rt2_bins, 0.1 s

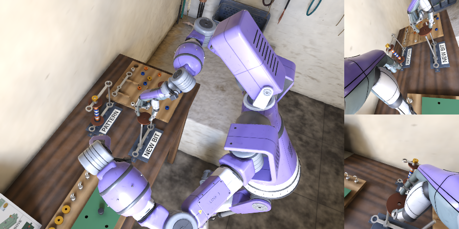R 441 74 224, 1 37 -93, 100 -3 0, 24, tips 15 19 125, 15 73 125, 6 44 67, -10 41 59. L 479 326 267, 0 0 -100, -47 88 0, 96, tips 15 12 123, 21 -106 124, 4 -106 125, -13 -107 122. Base. Camera 214 745 1156, 11 -61 -78, -93 -34 13

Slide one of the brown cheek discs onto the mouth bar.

0 129 134 127 128 128 128 233 127 126 128 127 130 128 128 128 128 128 128 128 128 128 128 128 128 128 0 128 128 128 128 128 128 128 128 128 128 128 128 128 128 128
